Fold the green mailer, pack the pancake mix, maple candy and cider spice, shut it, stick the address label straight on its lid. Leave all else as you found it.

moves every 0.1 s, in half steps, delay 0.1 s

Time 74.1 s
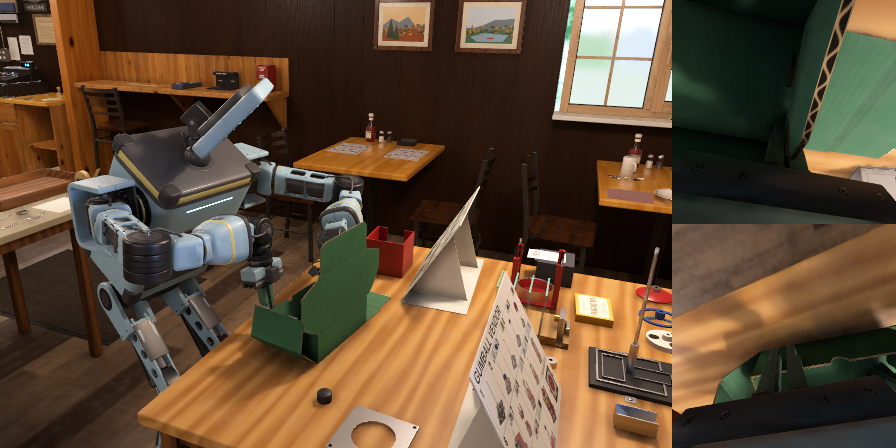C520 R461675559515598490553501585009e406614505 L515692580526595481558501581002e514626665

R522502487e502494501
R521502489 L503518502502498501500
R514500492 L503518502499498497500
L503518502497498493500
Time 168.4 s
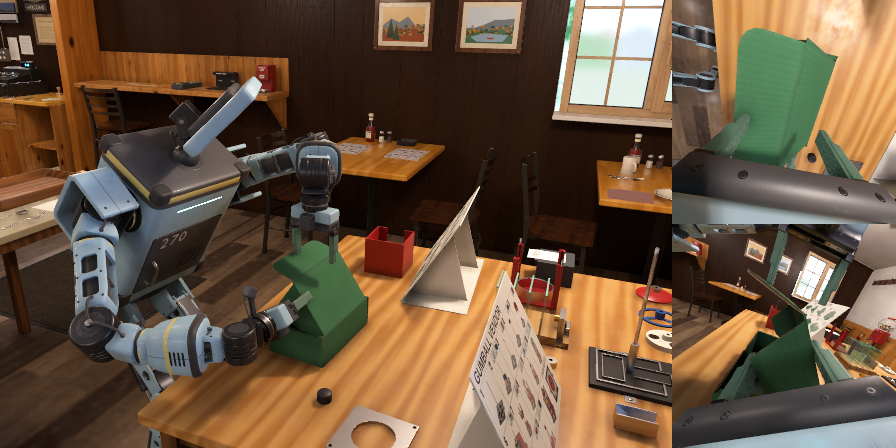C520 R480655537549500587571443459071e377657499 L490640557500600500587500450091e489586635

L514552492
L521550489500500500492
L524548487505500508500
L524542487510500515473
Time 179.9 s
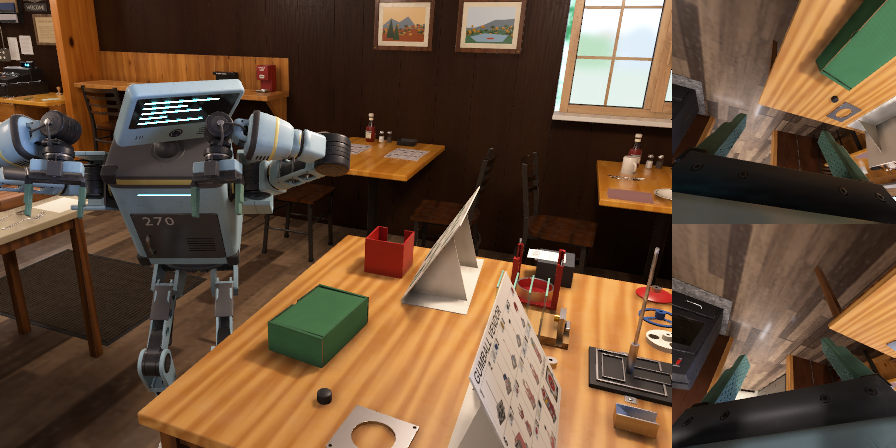C520 R336608550502586450596513526100e265591588 L431611556502587450597487482100e501582605

B492501495
B485502491
B478504487
B472505484
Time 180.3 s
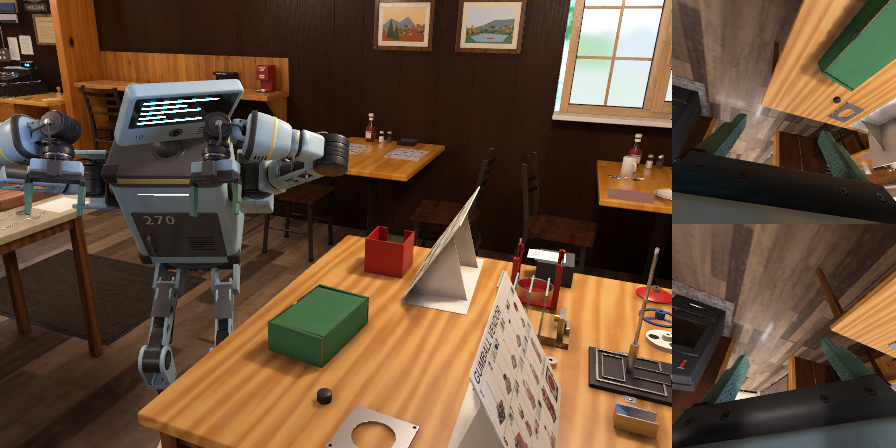C520 R334608555501587450596513525100e264591593 L429611559501587450597487480100e500582607

B466506480
B460507476
B455508473
B450510470
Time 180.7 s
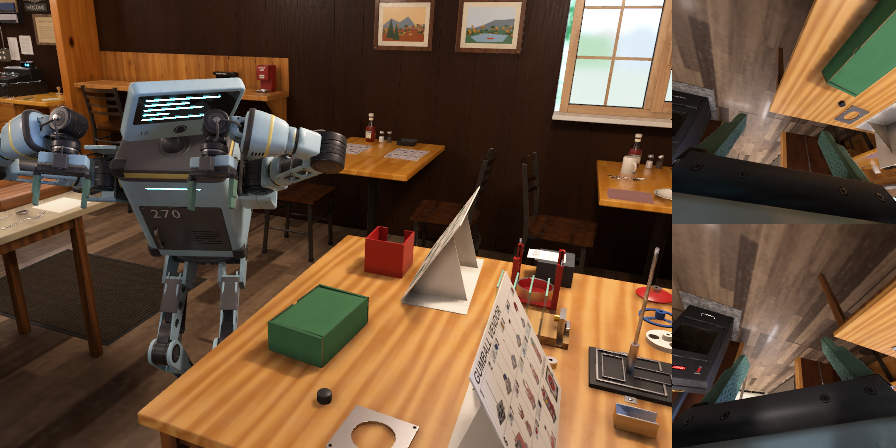C520 R328608574498587450597513518100e261591615 L423611571498587450596487474100e498582614

B446511468
B442511465
B438512463
B435513461
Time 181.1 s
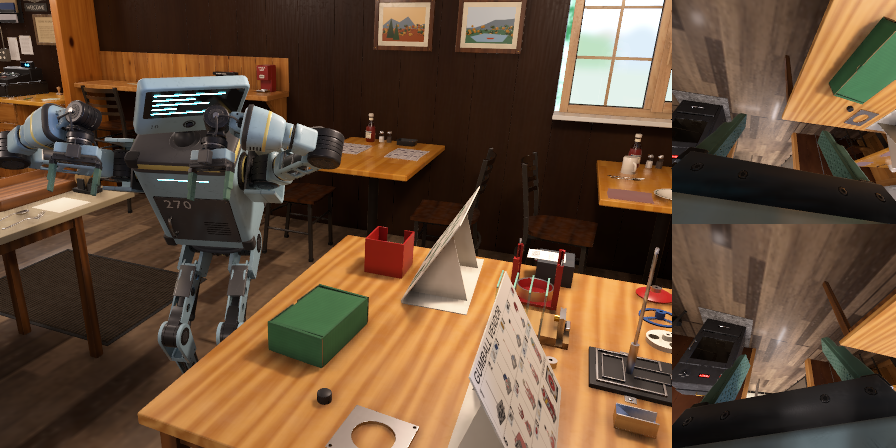C520 R323608604493586450599513508100e260591650 L417611592493587451592487464100e496582626

B433513460
B431513459
B429514458
B429514457
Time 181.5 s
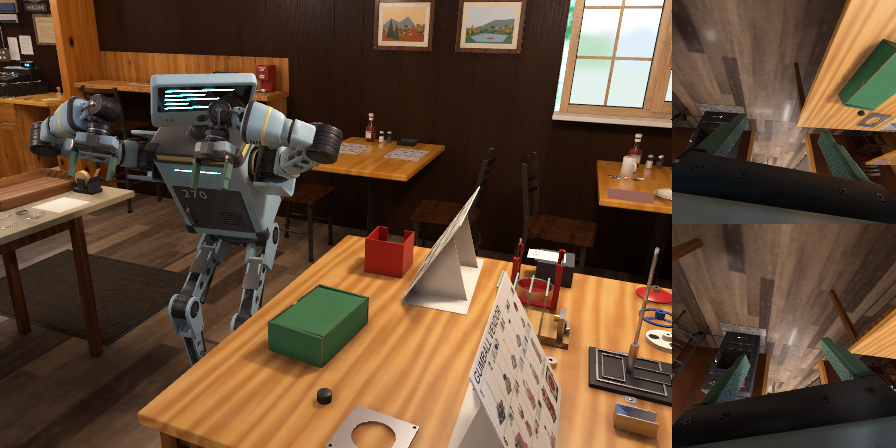C520 R320608641487586451599513496100e264591693 L413611617487587452587487453100e494582641

B429514457
B429514458
B430514458
B431514459
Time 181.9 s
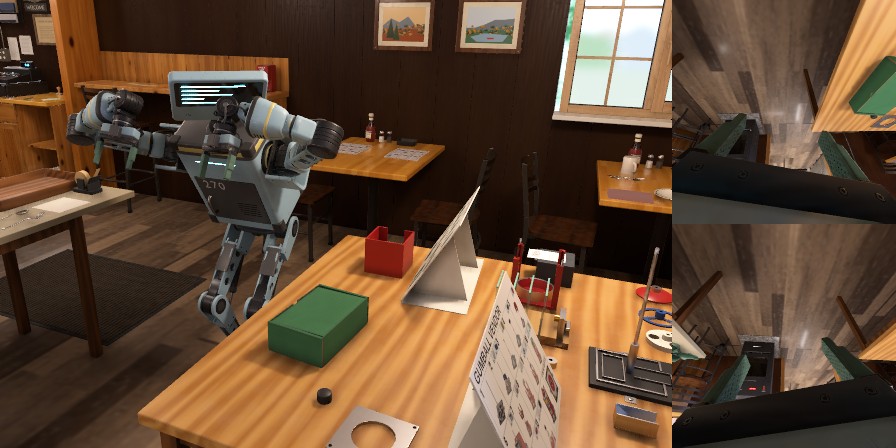C520 R323608680481586453598513483100e273591739 L411611645481587454581487442100e495582658

B434513460
B437513462
B440512464
B443511467
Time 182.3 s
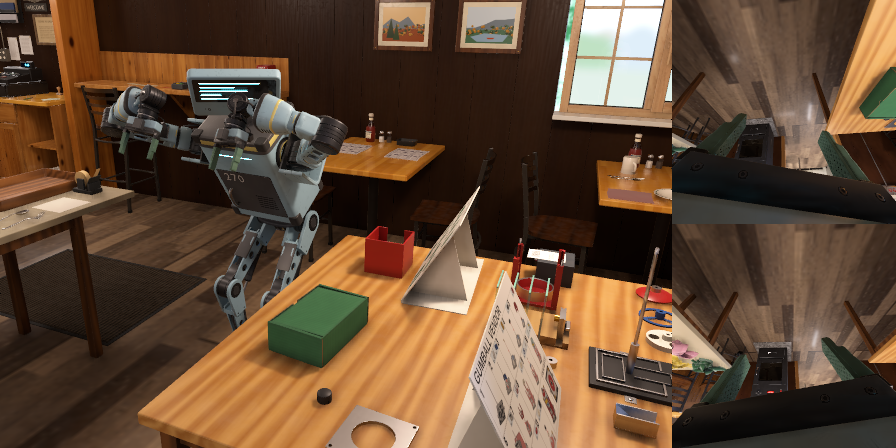C520 R329608715475586456595513472100e288591781 L413611669476587456573487433100e498582673

B448509469
B453508472
B458508475
B464507478
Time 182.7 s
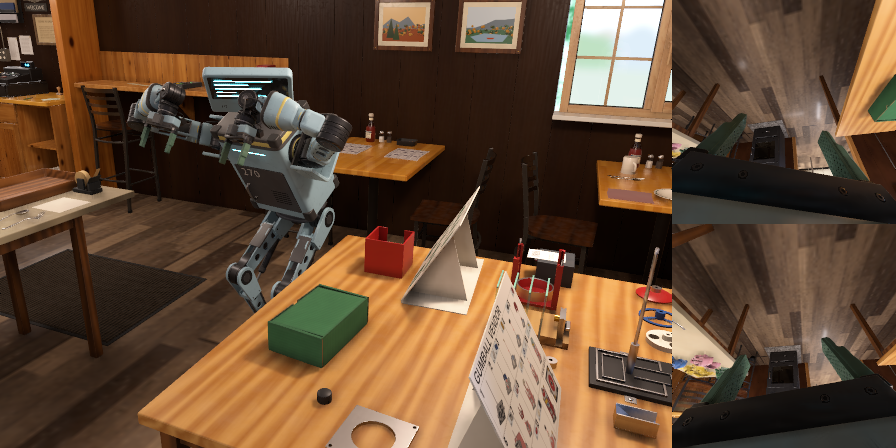C520 R337608742471586458592513463100e302591812 L416610689472587459567487427100e502582685

B469505481
B475504485
B482503489
B488502493
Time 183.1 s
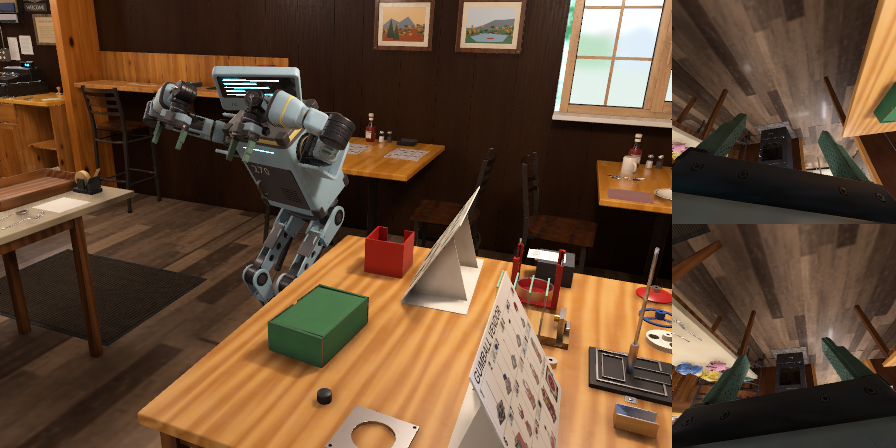C520 R343608757469586460590513458100e313591830 L419610699469587460563487423100e504582691

hold
B496503502
B490507508
B481513515
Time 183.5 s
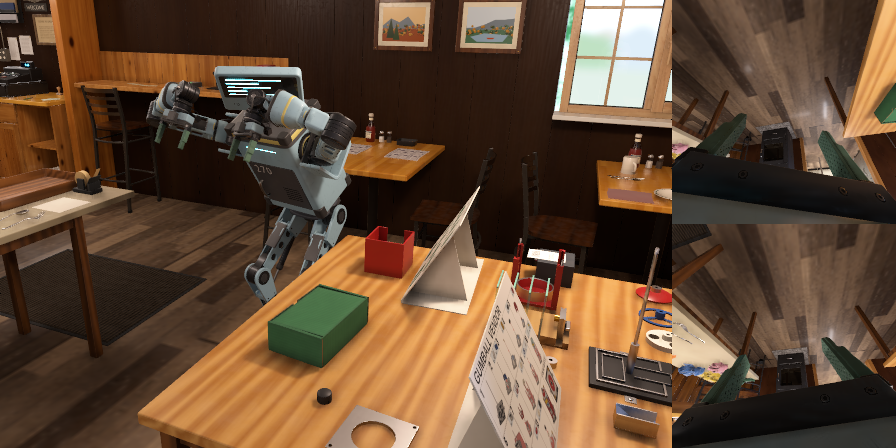C520 R344608758469587460590513458100e316591834 L420611701470587461562487423100e506582693

B472519522
B465525528
B459528533
B455531536
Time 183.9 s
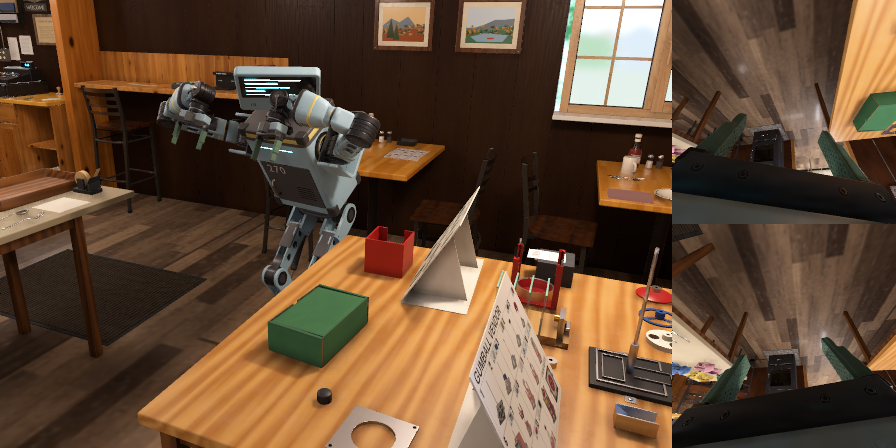C520 R365608755472587458593513465100e328591829 L444611703472587459568487428100e526582700

B452533538
B450533539
B451533539
B453531537
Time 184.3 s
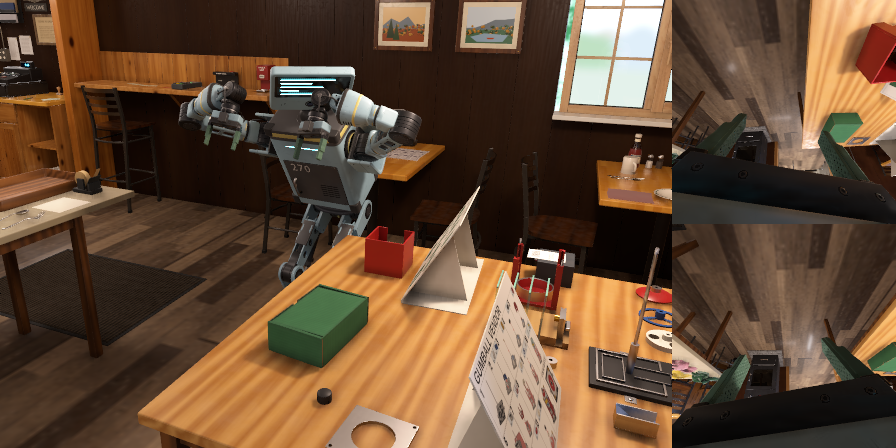C520 R398608753477586455596513476100e352591822 L483611711477587456576487436100e563582717

B457529534
B462526530
B469522525
B477517519
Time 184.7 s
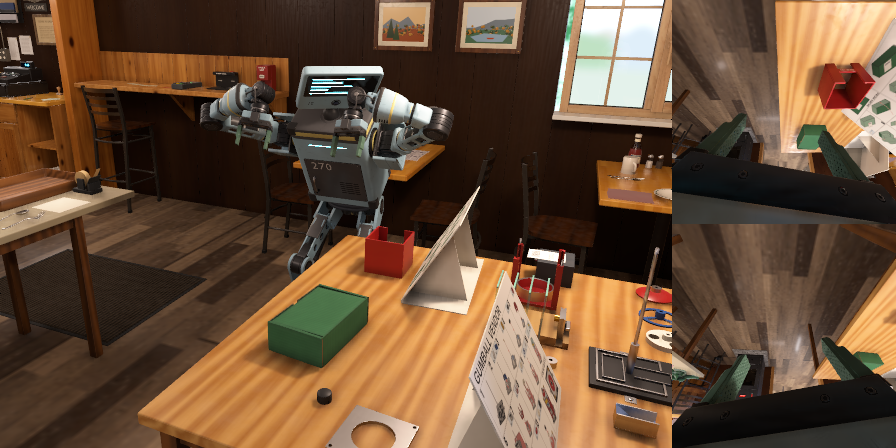C520 R426608755481586453598513485100e374591819 L515611722481587453582487444100e596582737

B485511513
B493505506
B499503506
B503507515
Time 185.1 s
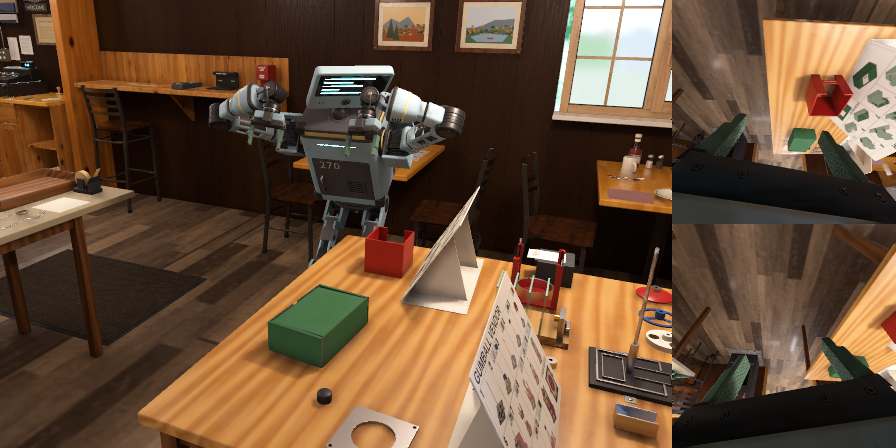C520 R435608756483586453598513489100e383591818 L525610726483587453583487446100e608582745

B505514529
B507521541
B508527551
B508531559
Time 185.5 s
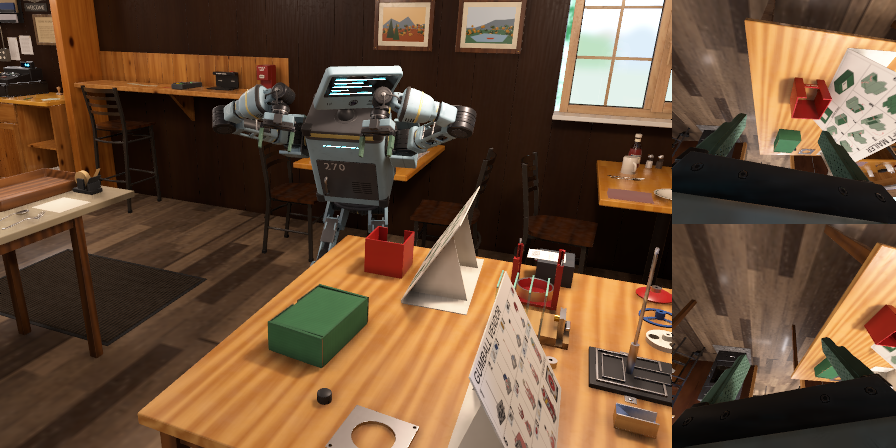C520 R446608746487586451599513496100e390591804 L538611722487587452587487453100e620582749

B509533565
B510535569
B510536570
B509535568
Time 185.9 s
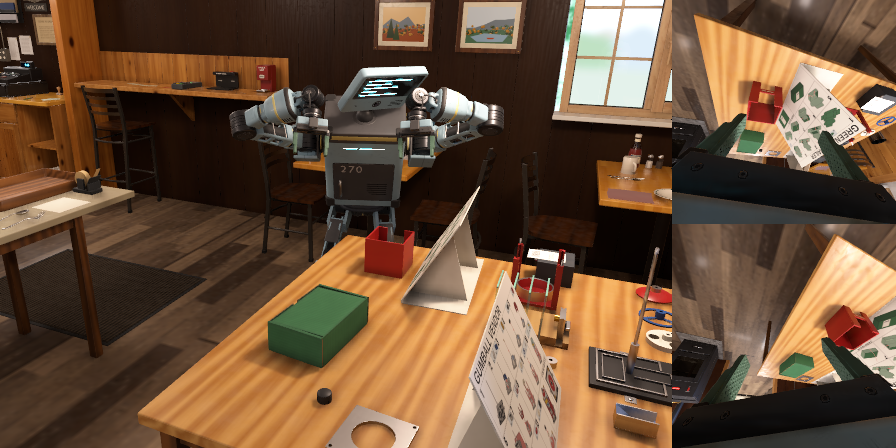C520 R485608723498586450598513518100e414591772 L580611721498587450595487473100e651582762

B509532564
R498498503500500500500 B508528557
B507524548
B506519537
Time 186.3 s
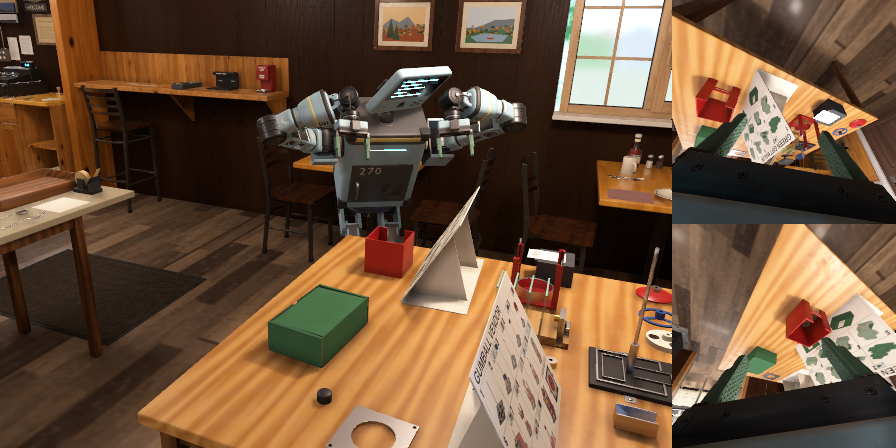C520 R522608712507587451592513536100e444591745 L616611726507587451599487491100e678582781

B504512525
B502506512
hold
hold
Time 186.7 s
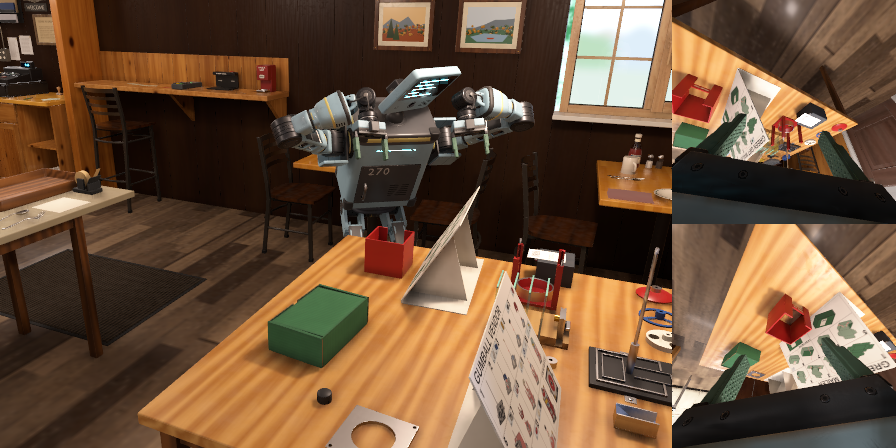C520 R535608709510587451590513542100e459591736 L628611730510587451599487498100e688582791

hold
hold
L523522470496506491460
L546542439494512480460
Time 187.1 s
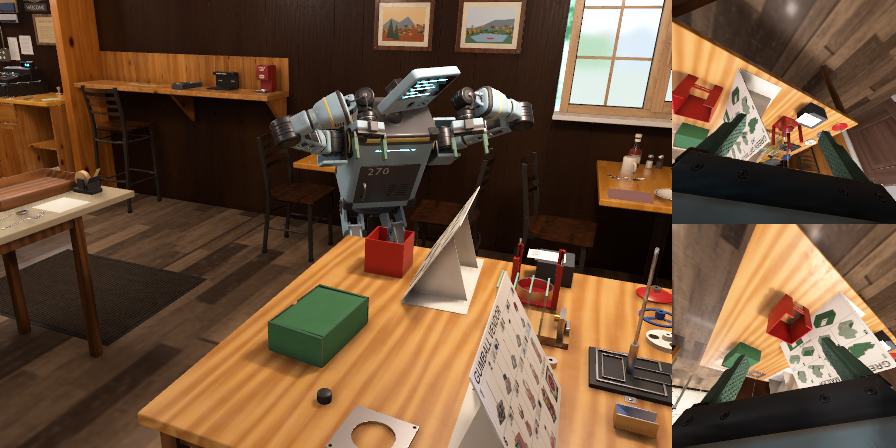C520 R534608709510587451590513541100e458591736 L627611729511586451599486497100e688582790

L556552427492514474460
L557550425491512473460e509528494
L555550426490514475472e506526494
L554548427490514475500
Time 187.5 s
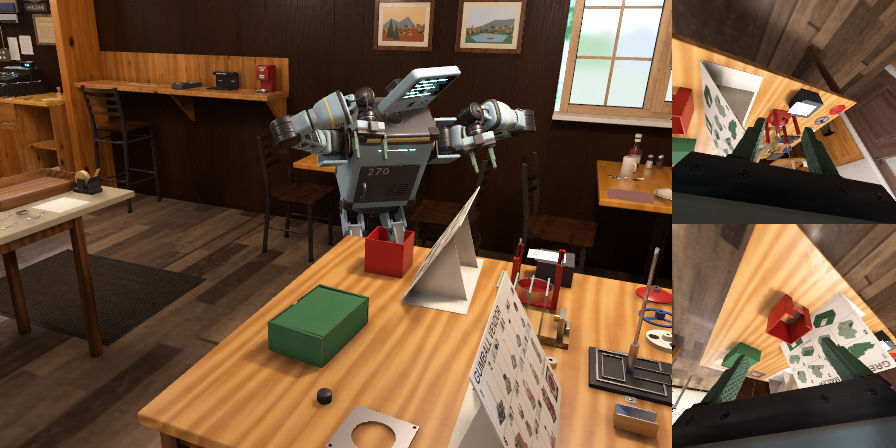C520 R534608709510587451590513542100e458591736 L639622714521580444594468489044e690589788

L554550427490514475500
L555550426490514475500
L555550426491514476500
L555548426492514474500e497522486
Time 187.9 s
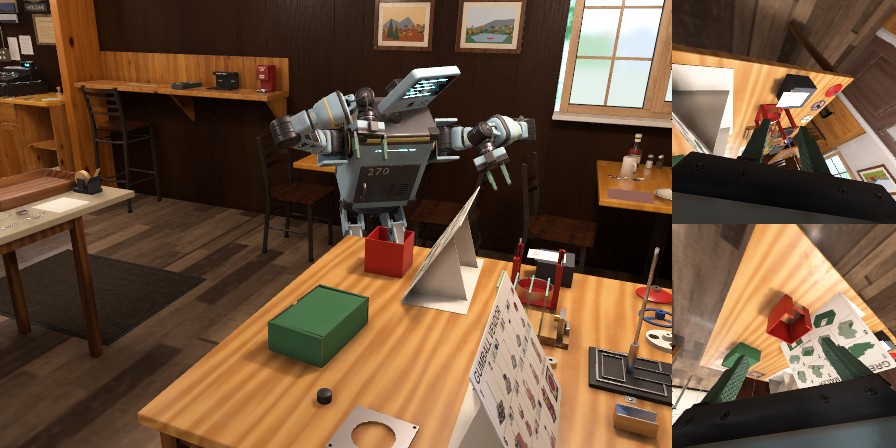C520 R534608709510587451590513541100e458591736 L651633698528572436585450482038e691596786

L550550425491514473500e493522481
L543552425489514472500e492528479
L530556424489514472500e483534466
L512560423489516472500e475532457
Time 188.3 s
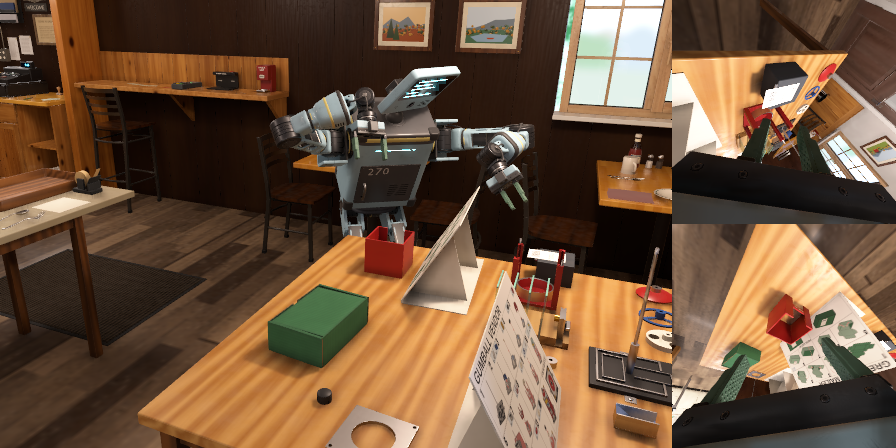C520 R534608709510587451590513541100e458591736 L661644682534561429571433477038e690601782

L484562427489516472500
L466556437490514475500
L471534463493510484500
L488512488
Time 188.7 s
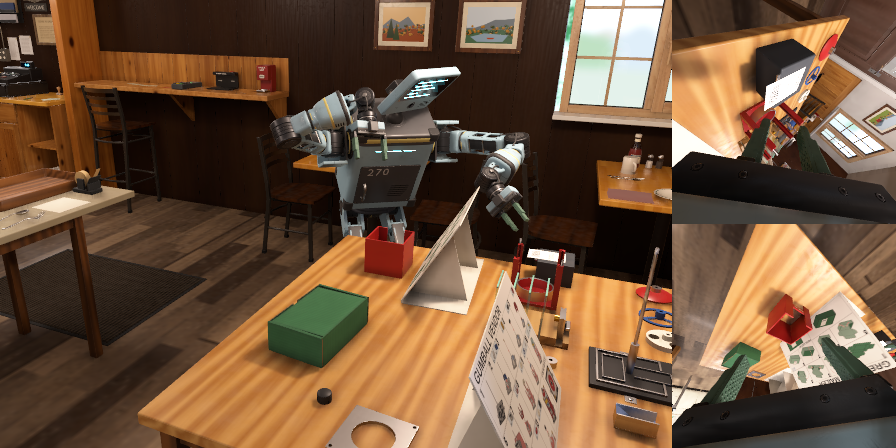C520 R534608709510587451590513541100e458591736 L657657668536549421555420475038e682609772

hold
hold
L498500499
hold
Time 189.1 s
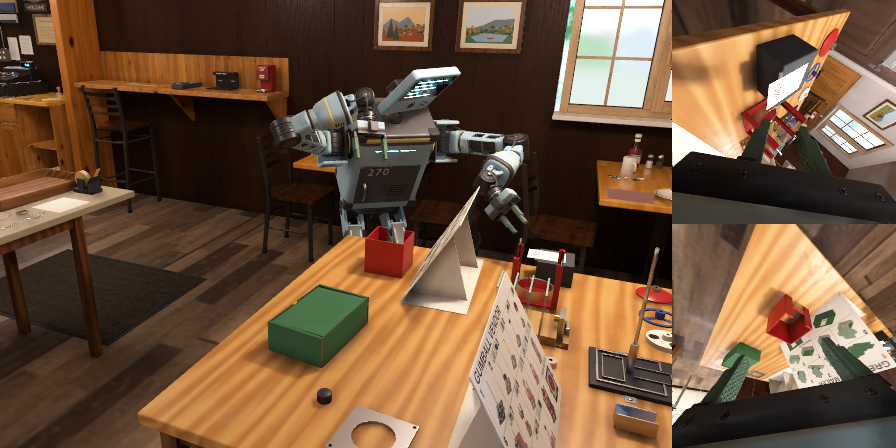C520 R534608709510587451590513542100e458591736 L657657667536548420553419475038e681610771

L498500499
L498500499
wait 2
L504532493495500490500
L508562486491500480500
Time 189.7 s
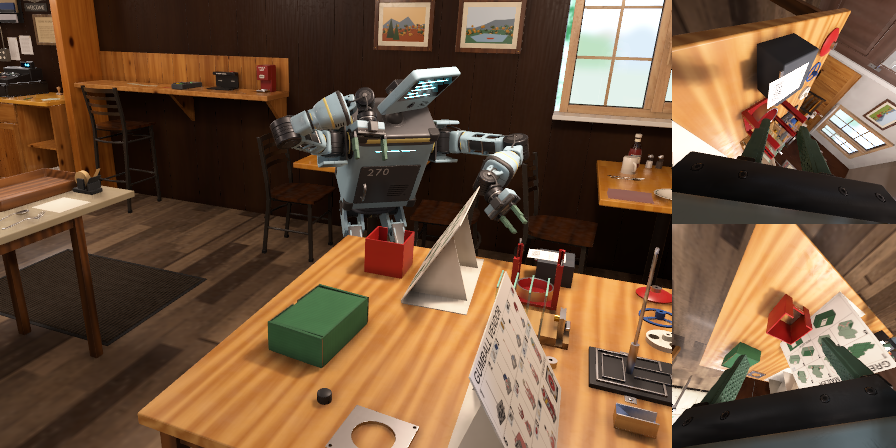C520 R534608709510587451590513542100e458591736 L656657667536547420553419476038e681610771

L512574479490500478500e476544478
L517560473491498480500
L519540469494500487500
L520524468497500493500
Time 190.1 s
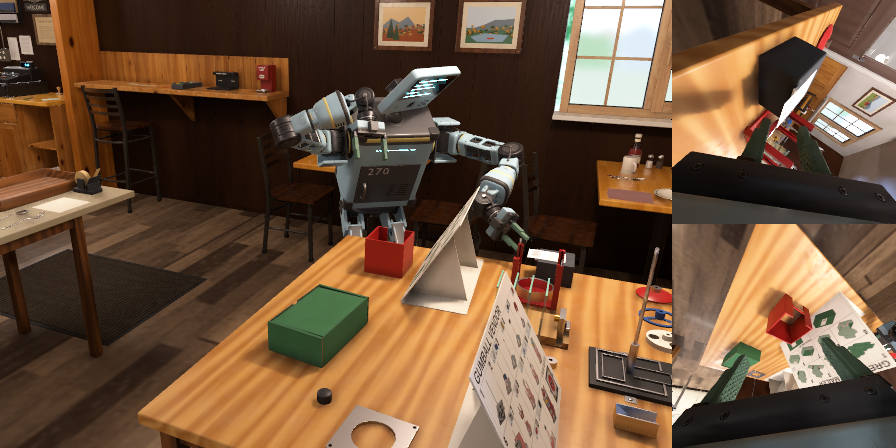C520 R534608709510587451590513541100e458591736 L659670663543537417541411481038e676619766

L524508465
L521504466500500500484
L512496479
L504492493
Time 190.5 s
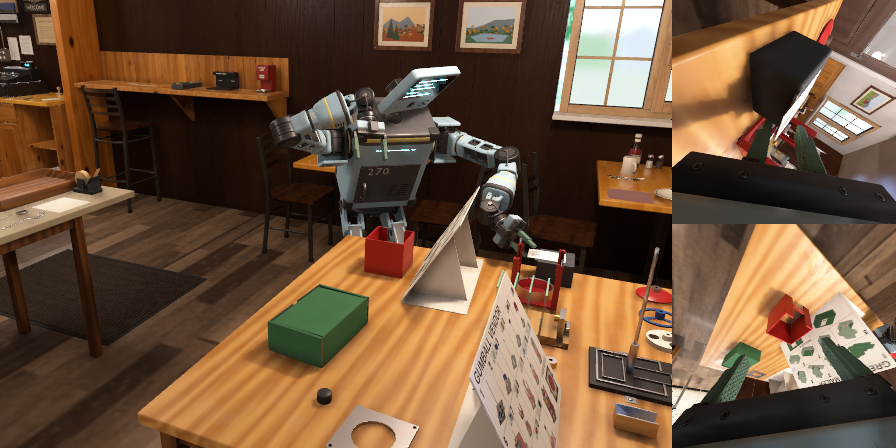C520 R534608709510587451590513541100e458591736 L664674654544535417538409482024e672623763

L500492500
hold
hold
L500500500500500500478
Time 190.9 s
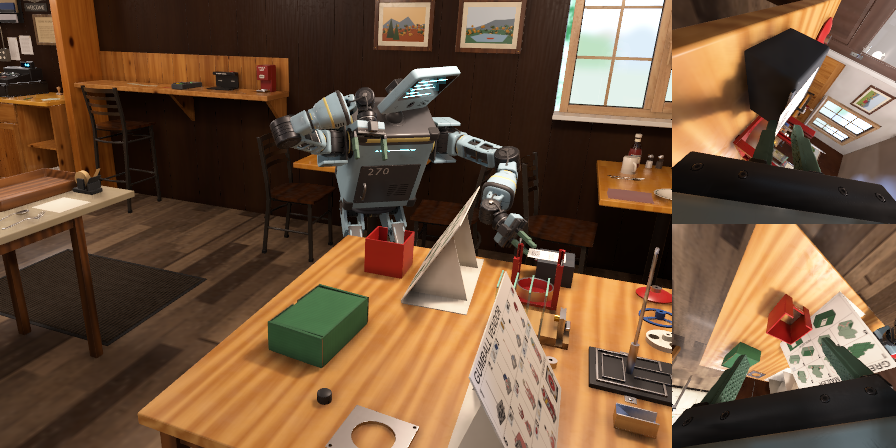C520 R534608709510587451590513541100e458591736 L664673654543535417538409482022e672622763

hold
hold
hold
hold
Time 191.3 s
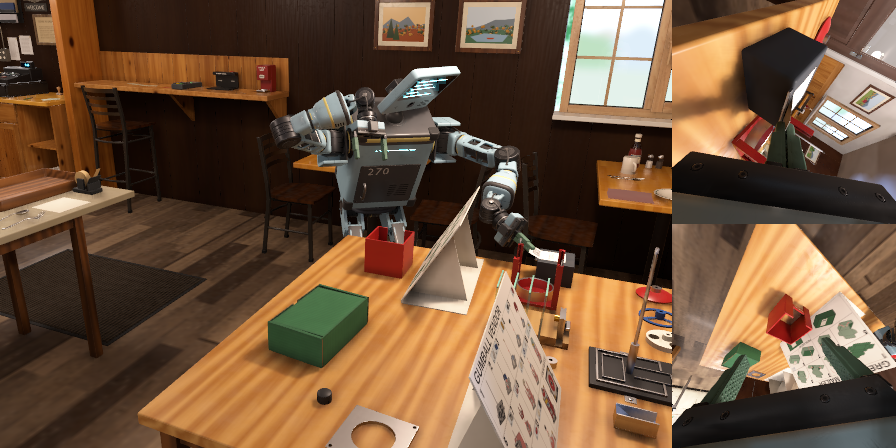C520 R534608709510587451590513541100e458591736 L664672654544534417538409482000e672622763

hold
L498490503
L497474505
L497456510499500497500e510468506
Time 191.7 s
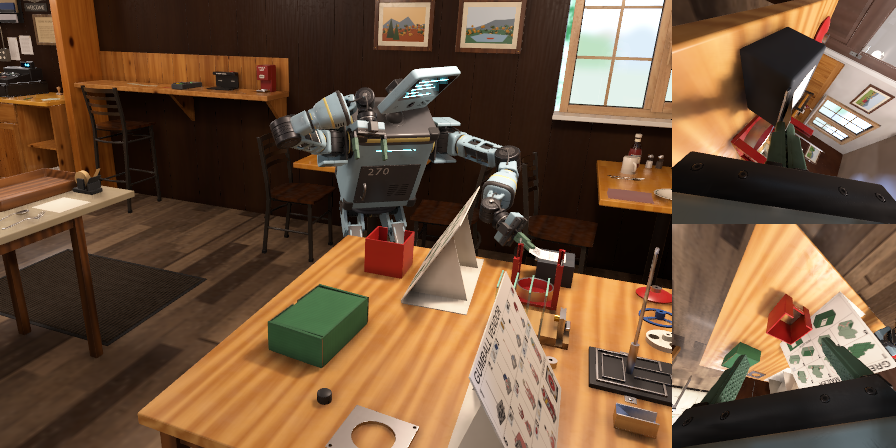C520 R534608709510587451590513542100e458591736 L664670654543534417538409482000e672621763

L502442515496500491500
L504432521494500487500
L506424525493500484500
L507416523493502484500e523458521
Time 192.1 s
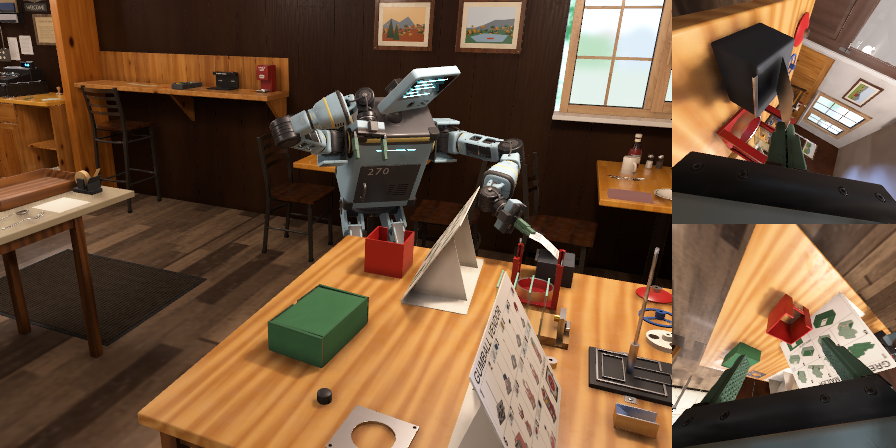C520 R534608709510587451590513541100e458591736 L664658658545529416531406485000e676615766

L507412523493504489500e526454527
L507404519495508492500e530452535
L508398517499514497500e532448543
L506398520502518501500e536450552
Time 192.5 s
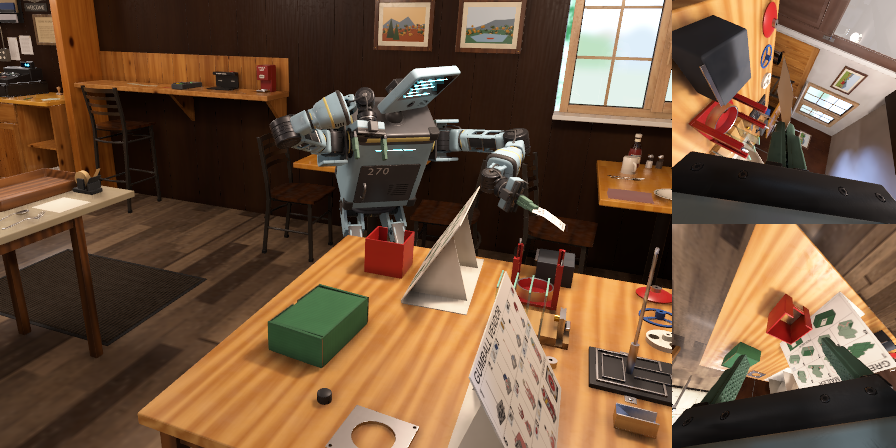C520 R534608709510587451590513542100e458591736 L666640662544522413524404488000e681605772

L499398528502520501500e532448555
L487408544502524501500
L475416557502528501500
L464436571503530502500
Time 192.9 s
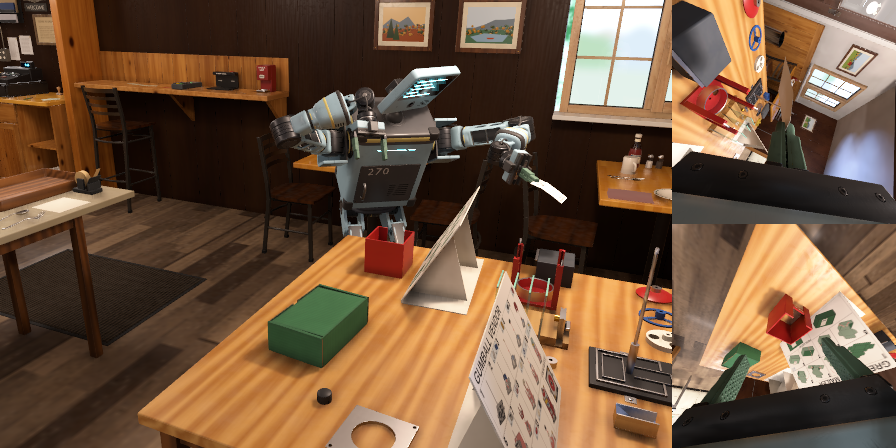C520 R534608709510587451590513542100e458591736 L664617670528523407522404483000e689595784

L453452581503532502500
L447464587502534504500e536510576
L444470588502534504500e535526573
L443474590503532502500e529532564
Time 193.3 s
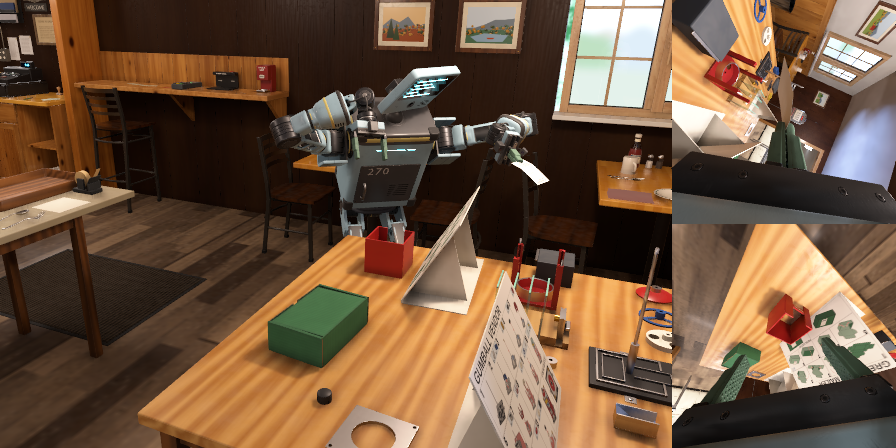C520 R534608709510587451590513542100e458591736 L654606688505525403519405476000e698593801

L442478591503532502500e522528560
L440478590503534502500e518526558
L445478586503532502500e515520556
L465488554503520502500e506512529
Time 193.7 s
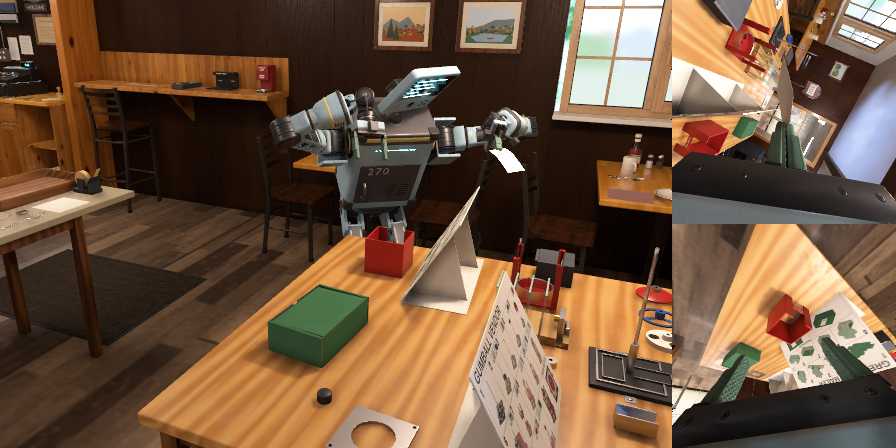C520 R534608709510587451590513542100e458591736 L642600708481527406514406470000e703599814

L487496518
hold
hold
hold
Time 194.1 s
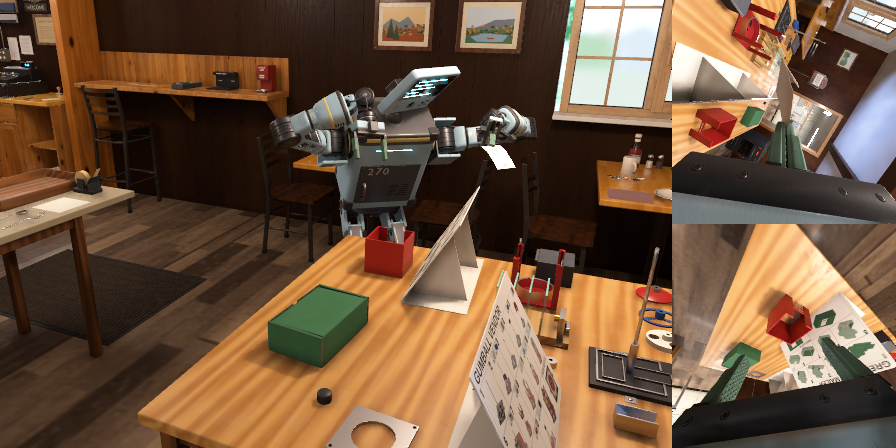C520 R534608709510587451590513541100e458591736 L639599713476528407513406468000e704601819

hold
hold
L502500501
L502500501
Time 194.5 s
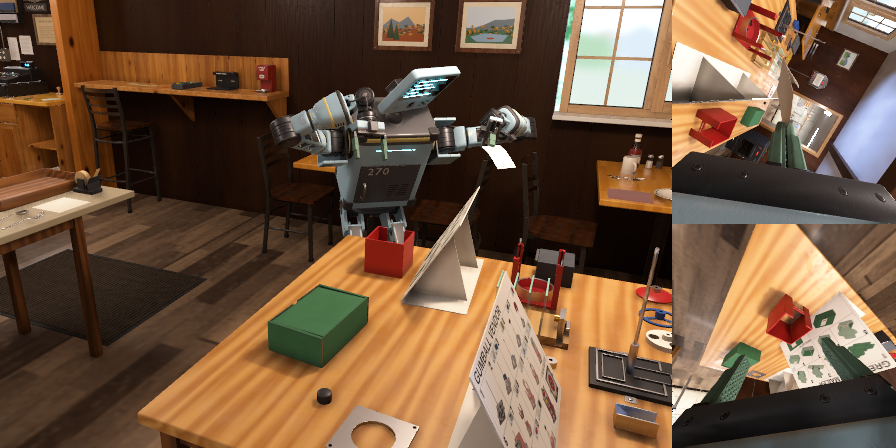C520 R534608709510587451590513541100e458591736 L639599713476528407513406468000e704601819

hold
hold
B500499498
B499496494
B499491489
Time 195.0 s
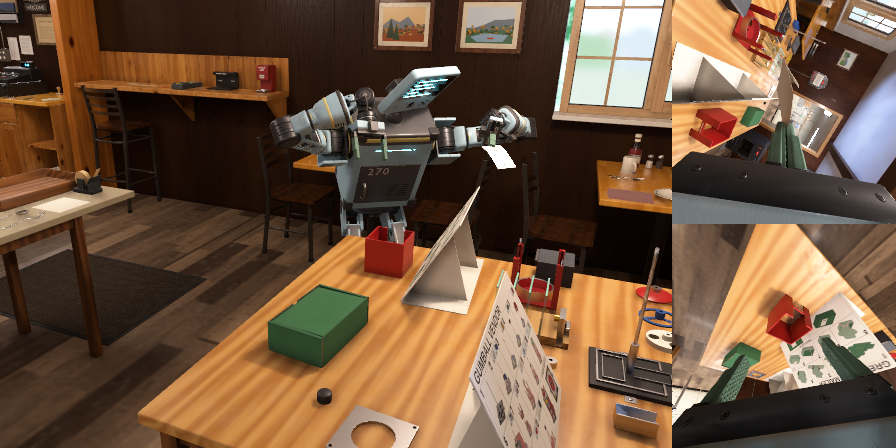C520 R534608709510587451590513541100e458591736 L639599713475528407513406468000e704601818

B498486483
B497482477
B497478472
B496474467
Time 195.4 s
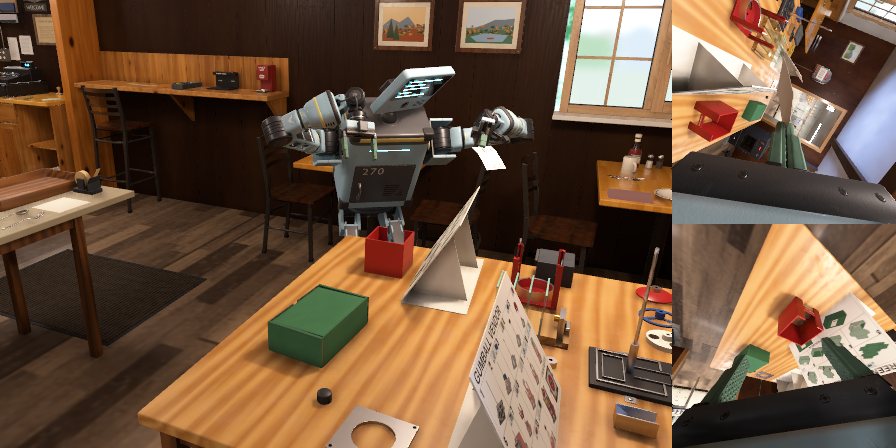C520 R522608710508587451592513537100e448591741 L627599708471528409511406468000e697601811

B496471463
B495469459
B494467457
B494465454
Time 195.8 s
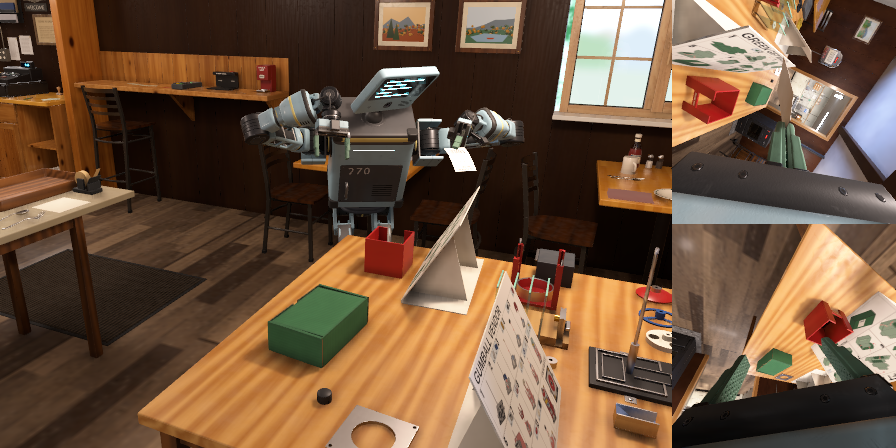C520 R496608714502587450596513527100e425591753 L600599701461528412508406467000e681601795

B494463453
B494463452
B494463452
B494463452
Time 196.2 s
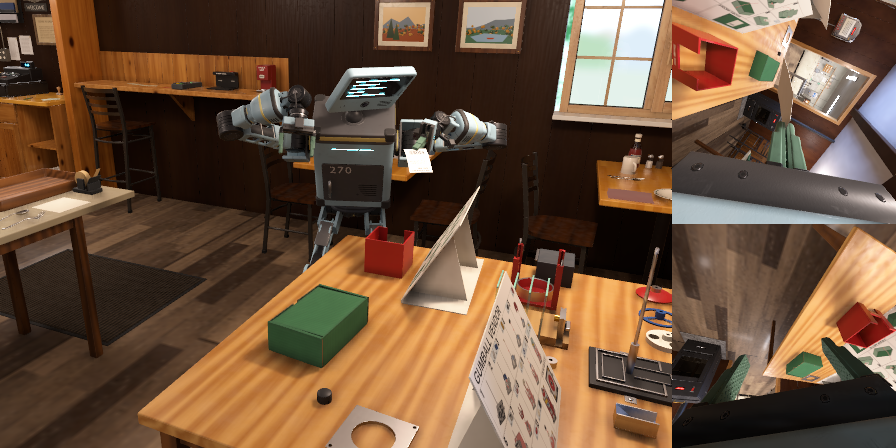C520 R464608724495587450598513513100e399591772 L565599696449528419503406466000e658601778

B494464454
B494466456
B495469459
B495472463
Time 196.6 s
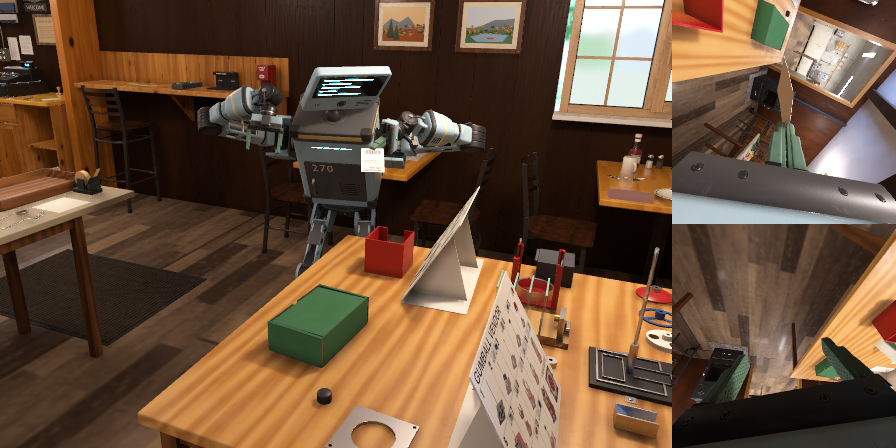C520 R436608736489587451599513500100e376591795 L533599696439528426499406466000e633601764

B496475467
B497478471
B498482476
B498486482
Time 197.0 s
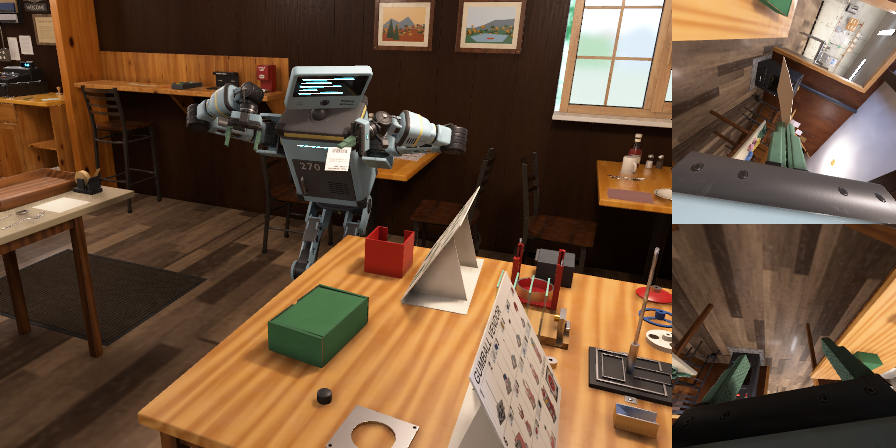C520 R412608751483587453599513489100e361591813 L503599700431528433495406466000e614601756

B499491488
B499495494
B502497499
B509495501
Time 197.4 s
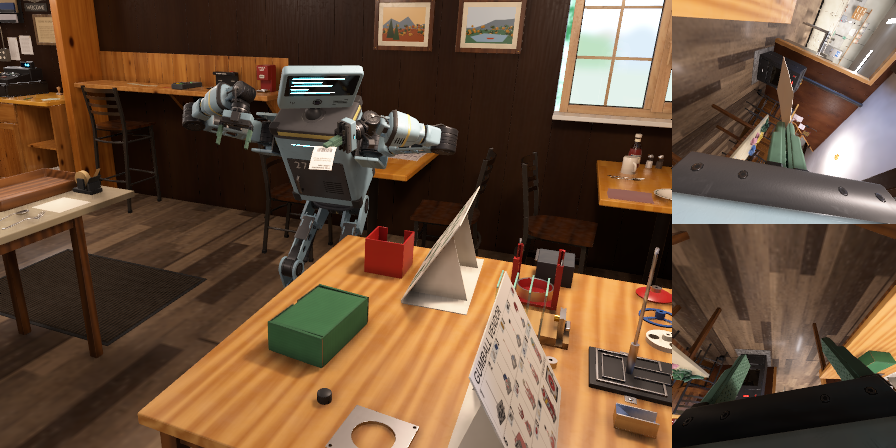C520 R404608757481587453598513485100e356591821 L493599702428528436493406466000e606601754

B518490501
B527484501
B534479501
B541475501
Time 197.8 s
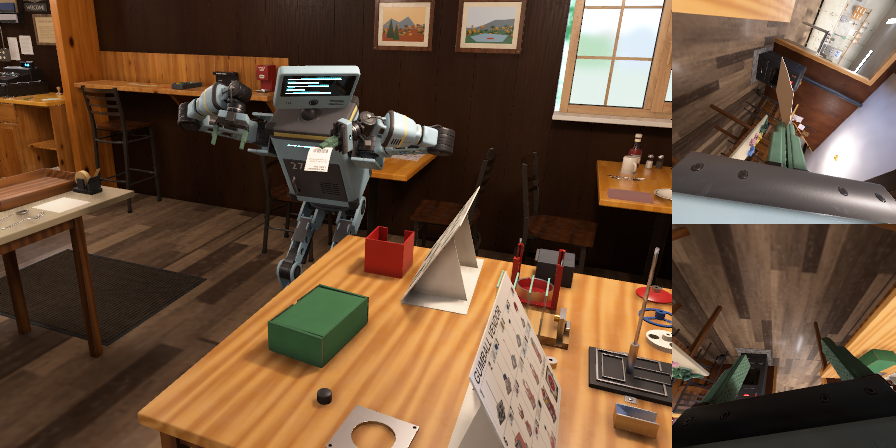C520 R401608753481586453598513485100e350591816 L490599698428528436494406467000e600601749

B547472502
B552469503
L498502496 B556467503
B558466502
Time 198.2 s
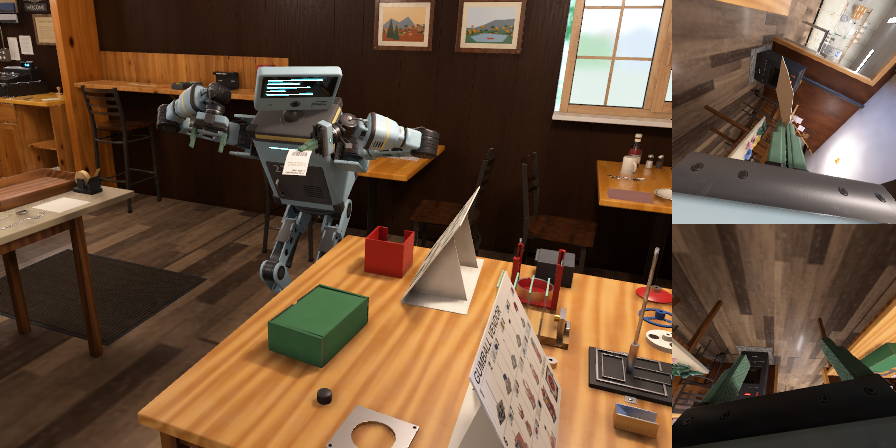C520 R381608737482587453598513486100e331591801 L471599683429528436494406466000e583601736

B558466502
B558466502
B556467502
B552469502
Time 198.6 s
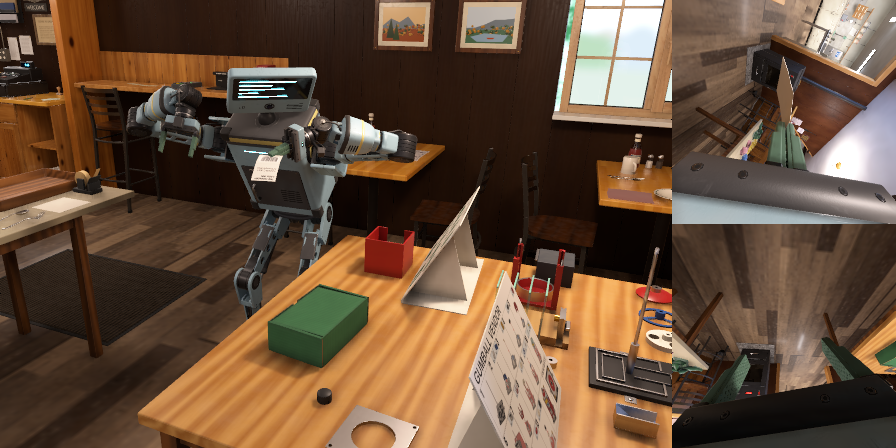C520 R358608718482587453598513486100e308591782 L448599664429528435494406466000e560601719

B548472502
B542475502
B535479502
B528484501
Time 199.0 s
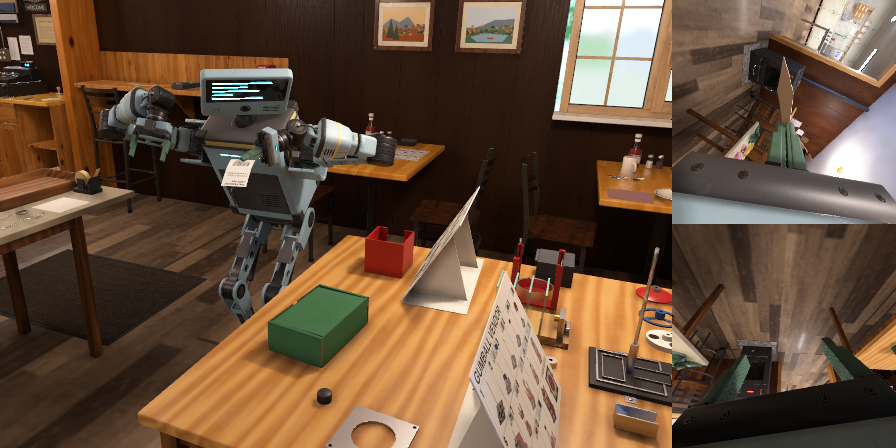C520 R339608702482587453598513487100e289591766 L429599649430528435494406466000e541601704

B520489501
B510494501
B504498502
B505498507
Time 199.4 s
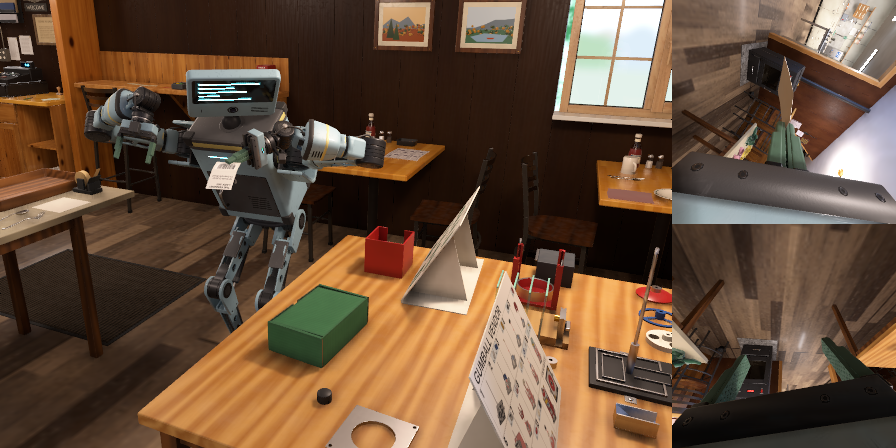C520 R331608695483587453598513487100e281591758 L421599642430528434494406466000e533601698

B512495516
B520491526
B528489535
B535487543
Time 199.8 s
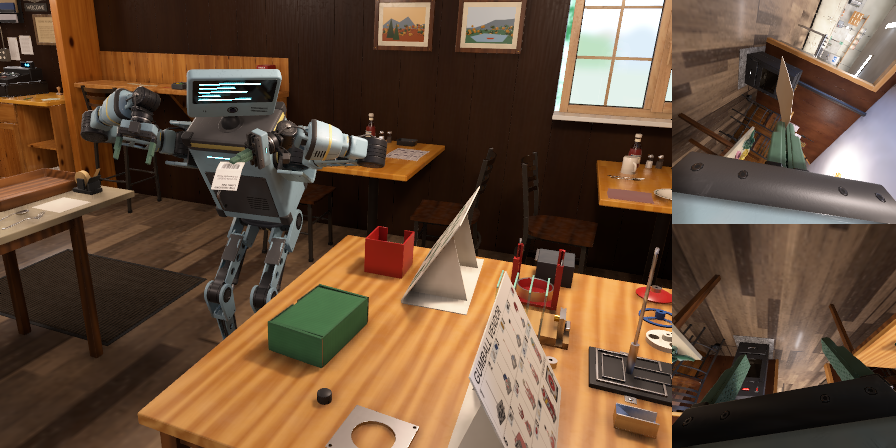C520 R333608688484586452599513492100e279591749 L426599640433528431496406466000e534601699

B540485551
B545483558
B550481565
B554480570
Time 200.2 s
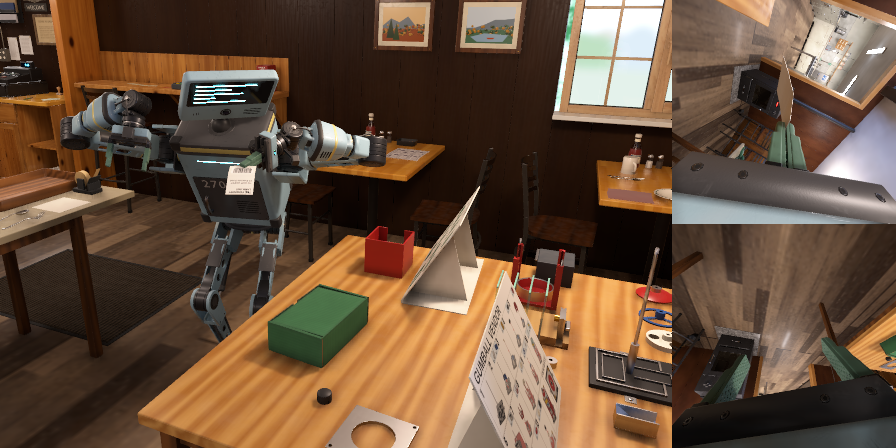C520 R337608663492587451599513506100e276591714 L436599628444528422501406466000e535601704

B558480574
B561479577
B562478580
B563478581
